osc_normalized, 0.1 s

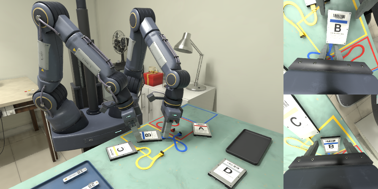R 352 79 879, 14 31 -94, -91 42 0, 84. L 414 169 879, -7 -16 -98, -91 42 0, 23. Camera 882 -207 1262, -81 47 -35, 50 86 -1

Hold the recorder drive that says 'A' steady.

[-0.004, -0.008, 0.067, 0.000, 0.000, 0.000, -0.53, 0.001, 0.005, 0.078, 0.000, 0.000, 0.000, 0.59]
